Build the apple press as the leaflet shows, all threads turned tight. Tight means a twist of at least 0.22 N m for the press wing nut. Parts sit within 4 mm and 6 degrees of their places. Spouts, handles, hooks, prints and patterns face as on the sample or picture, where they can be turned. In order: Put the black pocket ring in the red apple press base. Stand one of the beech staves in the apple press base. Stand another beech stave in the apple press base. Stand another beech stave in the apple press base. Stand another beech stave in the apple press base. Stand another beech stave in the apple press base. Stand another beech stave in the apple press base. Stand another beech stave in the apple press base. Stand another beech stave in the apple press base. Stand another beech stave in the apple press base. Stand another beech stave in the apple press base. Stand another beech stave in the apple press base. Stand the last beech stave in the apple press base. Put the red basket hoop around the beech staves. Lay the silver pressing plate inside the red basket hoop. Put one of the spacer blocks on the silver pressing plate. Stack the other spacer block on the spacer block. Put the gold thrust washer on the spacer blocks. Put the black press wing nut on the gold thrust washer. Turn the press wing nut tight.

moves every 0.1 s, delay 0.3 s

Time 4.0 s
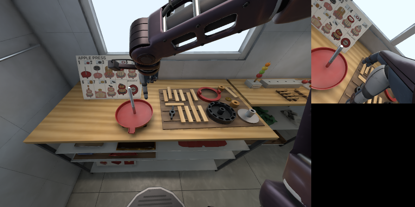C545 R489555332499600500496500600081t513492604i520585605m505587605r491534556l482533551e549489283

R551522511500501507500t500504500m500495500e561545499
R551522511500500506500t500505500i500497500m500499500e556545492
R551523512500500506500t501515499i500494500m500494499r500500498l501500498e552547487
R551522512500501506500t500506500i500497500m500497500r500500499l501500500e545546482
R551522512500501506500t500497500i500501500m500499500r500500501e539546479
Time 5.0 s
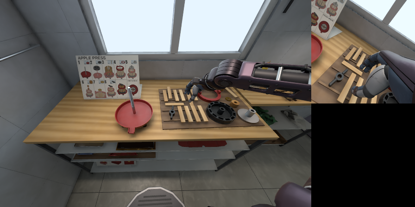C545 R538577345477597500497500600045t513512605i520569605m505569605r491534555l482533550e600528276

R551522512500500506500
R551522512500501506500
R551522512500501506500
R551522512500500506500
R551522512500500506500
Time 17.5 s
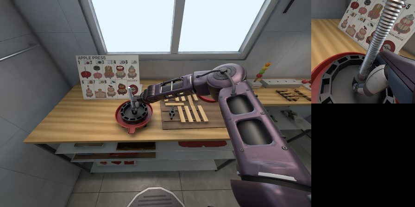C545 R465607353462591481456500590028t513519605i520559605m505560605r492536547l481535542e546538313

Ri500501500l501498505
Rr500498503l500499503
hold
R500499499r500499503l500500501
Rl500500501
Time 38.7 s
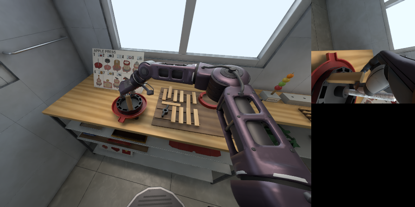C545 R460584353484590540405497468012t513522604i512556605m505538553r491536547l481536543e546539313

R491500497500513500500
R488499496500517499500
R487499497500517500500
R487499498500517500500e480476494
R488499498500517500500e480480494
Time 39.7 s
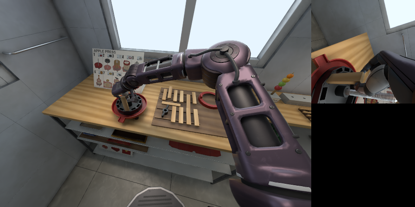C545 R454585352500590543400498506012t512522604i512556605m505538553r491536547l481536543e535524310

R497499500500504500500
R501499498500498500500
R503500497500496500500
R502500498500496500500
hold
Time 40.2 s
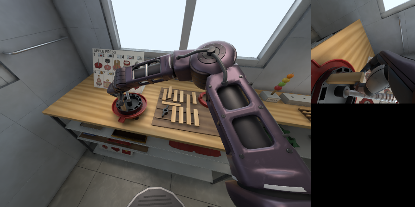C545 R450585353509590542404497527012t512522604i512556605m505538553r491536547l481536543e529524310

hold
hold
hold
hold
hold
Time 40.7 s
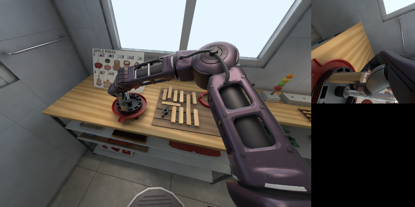C545 R450585353507590543403497523012t513522604i512556605m505538553r491536547l481536543e530524310

R501500499
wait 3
R499499499t500507499i501494499
R499498499t500502500i500498500
Rt500499500i500501500
R500498499t500497500i500502500
R500498499
hold
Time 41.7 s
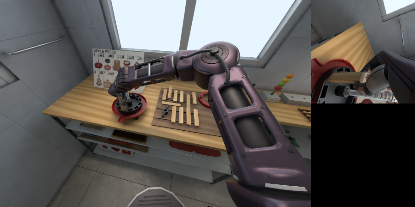C545 R451585353507590543403497523013t513522605i512557605m505538553r491536547l481536543e531524310

Rm500499502r500500501l500500501
Rm500500505r501497503l500498504
Ri500501500m500500506r500499504l500499503
R499495496t500497500i500503500m500500505r500498504l501498504
R499486493m500500502r500500506
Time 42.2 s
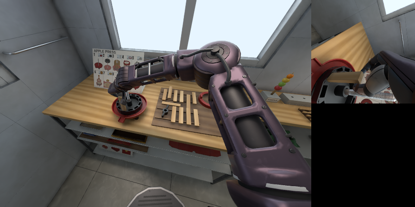C545 R451584353507590543403497523017t512519605i512559605m505537553r491536547l481536543e531524310

R508479490t500498500m500500502l500500501
R526479489501500499500m500500502l500500501
R543488489502500499500m500500503l500500501
R552500490503499499500e548491492
R554510491503499499500l500500501e549498491
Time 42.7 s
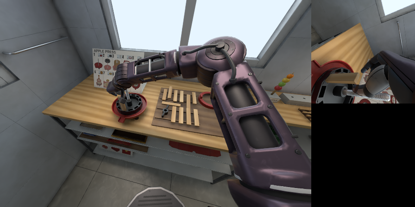C545 R452580351507590543403497523020t512517605i512562605m505537559r492534554l482533547e533521309

R554516491503500498500l500500501e550505491
R554518491502500498500e550511490
R554519491502500499500e550514487
R553520491502499499500l501500501
R553521491503499498500
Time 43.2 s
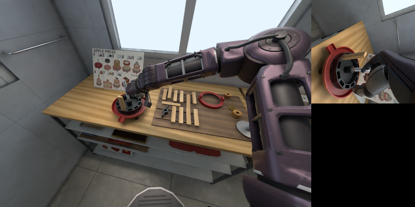C545 R476580347508588547402497522020t512517605i512562605m506537562r492534555l482533549e556518305

R552521491503500498500
R552520491503500498500
R552521491
R552521491502499499500e543527464
R551520491503499499500l500499500e542534459
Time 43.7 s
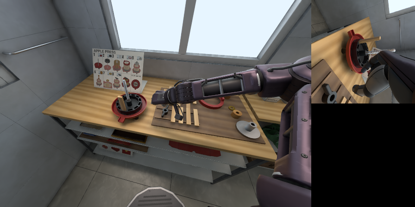C545 R504590343509585552402498521020t512517605i512562605m506537562r492534555l482533550e581527296

R552520491503500498500e538534455
R552520492503500498500e531528454
R553521492503500498500e525524454
R550520492503500499500e519521457
R545517493502499499500e514515462
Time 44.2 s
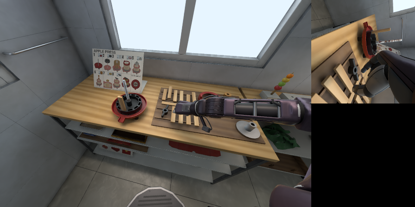C545 R531601339510582556402499520020t512517605i512562605m506537562r492534555l482533550e602542278

R534512495502499499500
R516506498
hold
hold
hold
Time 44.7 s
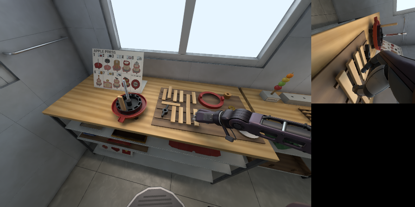C545 R555609335511580559402499519020t512517605i512562605m506537562r492534555l482532550e611551258

hold
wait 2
R498500500
hold
R498500500
hold
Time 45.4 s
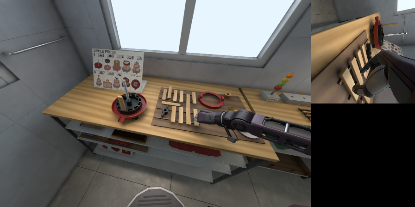C545 R556610335511579560402500519020t512517605i512562605m506537562r492534555l482532550e611551257

hold
R498508498
R497517497
R497521497499500499500
R498518499
R499516500
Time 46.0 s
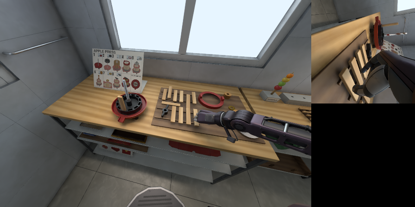C545 R555611335511579560402500519020t512517605i512562605m506537562r492534555l482532550e611551258

R499513500
R499508499
hold
hold
hold
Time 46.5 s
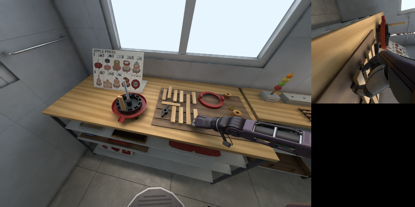C545 R555620335512580559402501519020t512517605i512562605m506537562r492534555l482532550e610553261

Rt500505500i500495500
hold
Rt500505500i500495500
Rt500505500i500495500
Rt501500500i500498500
Rt501503499i501496499m500500499r500500499
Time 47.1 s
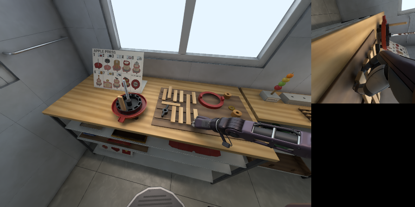C545 R555621335512580559402501519015t512521605i512558605m506537562r492534555l482532550e610553261

R499496500m500500498r500500498l500501498
R499487501501500500500t500506499i501495499
R499478503m500500498r500500498
R500472505t500505499l500500499
R501470509
R501469513
R502470517
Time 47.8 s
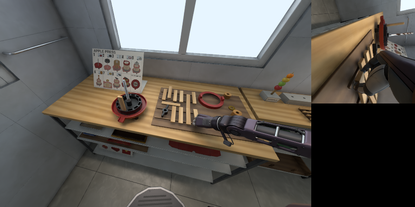C545 R555616335512579560402500519013t513522605i513557605m506537560r492534553l482533548e610552260

R503472520
R503474523
R503478524
R503477522
R502472517
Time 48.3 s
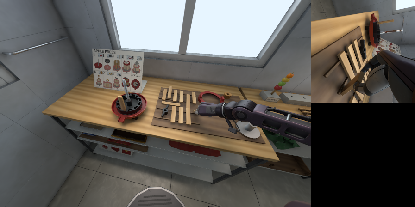C545 R557601342512579560402500519013t513522604i513557605m506537559r492534553l482533548e610548261

R501468510
R500466503
R499472500
R499485499
hold
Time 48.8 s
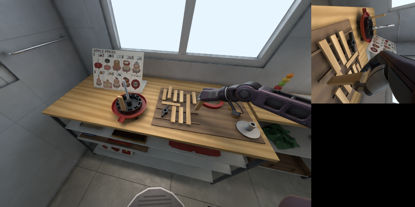C545 R558588352511580560402500519013t513522604i513557605m506537559r492534553l482533548e608545266

hold
R482499498498498500500t500506499i500494499m500500499
R463497497496495500500t501510498i501490498m500500498r500501498l500501498
R449496497494493500500m500500497r500500498
R444495497493492500500r500500498e481485532
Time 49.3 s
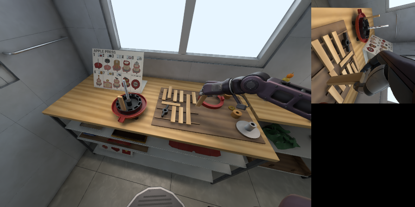C545 R558581352512579560402500519013t513522604i513557605m506537559r492534553l482533548e608543266

R443496496493491500500i501490497m500500497r500500498l500501498e478482532
R443495495493491500500
R443495495494492500500
R443495495494492500500m500501498r500501498l500500498
R443496496493492500500e466490532
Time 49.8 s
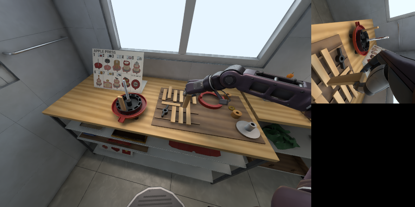C545 R535580350505585552400502507012t513522604i513556606m506537556r492534550l482534545e600537279

R444496496493492500500e462489531
R443495496494491500500e460491529
R443495495494491500500t500510498r499501499e458495527
R443495495493492500500e455498525
R443495496493492500500e453501523
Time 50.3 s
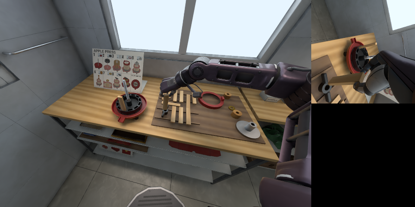C545 R507578348499591542400502493013t513522605i512556605m506538553r492535548l481535543e583531296

R443495496494492500500e451504521
R444496497494492500500e450504517
R450498502495493500500
R459499508496495500500
R472501516498497500500
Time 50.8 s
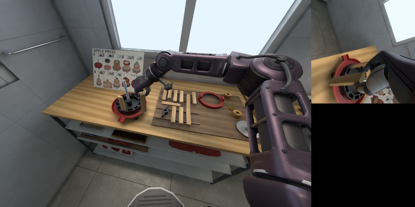C545 R478576346494595530403501478013t512522605i512556605m506538553r491536547l481535543e560530308

R484502520
R493502515
hold
hold
hold
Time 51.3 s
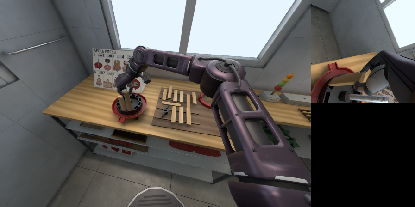C545 R460576351492597523405500470013t512522605i512556605m506538553r491536547l481535543e539535313

hold
hold
R500500499
hold
hold
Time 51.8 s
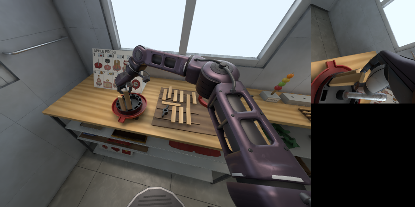C545 R459576353492597524405500470013t512522605i512556605m506538553r491536547l481535543e537535313

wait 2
R500500498
R500501497500501499500
R499502498
R499503498
R499505499
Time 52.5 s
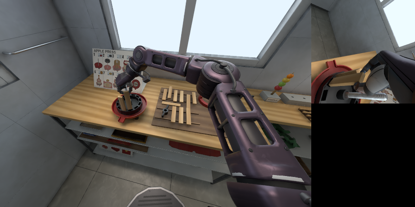C545 R460577353492597524405500470013t512522605i512556605m506538553r491536547l481535543e538535313

R500505499
R499505499
R499505499
R499505499
R499505499
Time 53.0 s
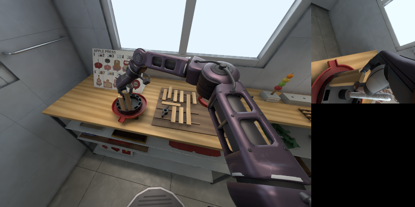C545 R460579352493597524404500471013t512522605i512556605m506538553r491536547l481535543e538536313

R499505499
R499505499e499499500
R499505499
R500504498
hold
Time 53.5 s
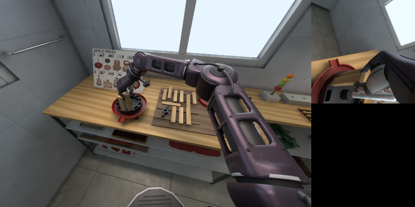C545 R460582353493597524404500471013t512522605i512556605m506538553r491536547l481535543e538538314

R500500499
hold
hold
R495499498501506500500
R491499497501512500500
R489499497500515500500
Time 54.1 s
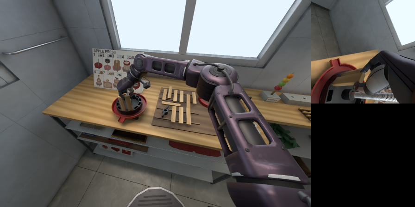C545 R460583352493597524404500471013t512522605i512556605m506538553r491536547l481535543e538538314

R488499497500516500500
R488499498500516500500
R488499499500517501500
R488499499500517501500e486480494
R489499500501517500500e483478492
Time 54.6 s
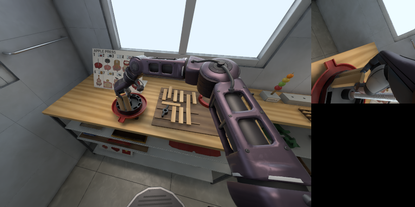C545 R456583352498597525401501489013t511522605i512556605m506538553r491536547l481535543e537533313

R489499500501516500500t503511497i501492498e481480492
R489499501500515500500e481485493
R493500501500509500500e487491495
hold
R501499498500498500500
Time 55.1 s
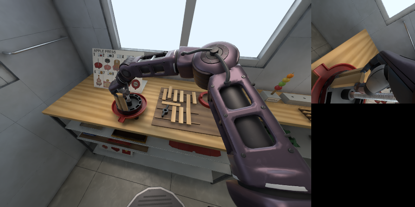C545 R451583352505597525402500518013t511522605i512556605m506538553r491536547l481535543e529524310

R502499498500496500500
hold
hold
R500500499
hold
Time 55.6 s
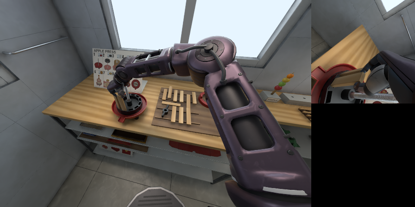C545 R450583352506597524403501524012t512522604i512556605m506538553r491536547l481535543e527522309

hold
R500499498t501505499i501495499
R500498498t499500500i500499500
R500497499t500498500i500502500
R500497499t500497500i500503500
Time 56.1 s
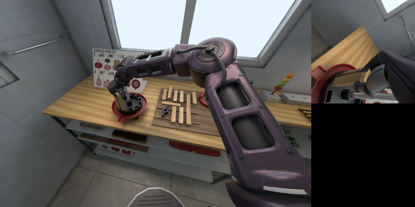C545 R450583352506597524403501523012t513523604i512556605m506538553r491536547l481535543e528522309

hold
hold
Rm500499503r500500501l500500501
Rm500499504
hold
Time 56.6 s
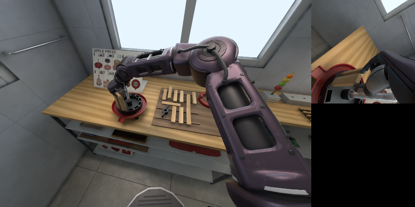C545 R450582352506597524403501523017t512520604i512559605m506538553r491536547l481535543e528522309

Rr500500501l500500501
Rr500500501
R499495497r500500501l500500501
R499486493r500500501l500500501
R509484490501500500500m500500502r500500502
R528491489504499500500m500500504r500498503l501498503
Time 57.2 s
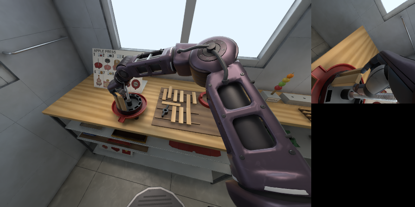C545 R450582352506597524403501523017t512519604i512560605m506537557r491536549l481535544e528522309

R545501489505499499500r500498503l501499503e544487495
R554508489506499498500m500499503r500499502e553497496
R555511490506499498500m499500502r500500502
R555512491506499499500l500500501
R555513491506500499500r500500502l500500501
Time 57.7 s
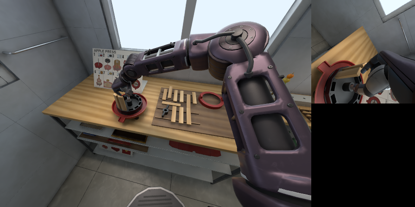C545 R460578348506596529402500522017t512519604i512560605m506537560r491534552l481533547e539515307

R554515490506500498500l500500501
R553517490506500498500
R552519491506499498500r500500501l501500501
R551521491506499498500e549527480
R551523491506499498500e549532476
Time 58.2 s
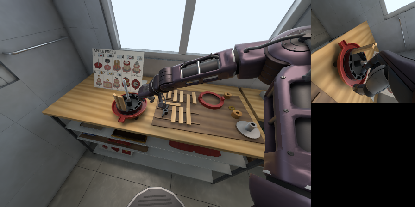C545 R489584344508592539402499521017t512519604i513560605m505537562r491534554l481534548e565517301

R551524491506500498500l500499501e547536471
R550525491506500498500e544537466
R550526491506499498500e541538461
R549526492506499498500e536534458
R548525492506499498500e528526459
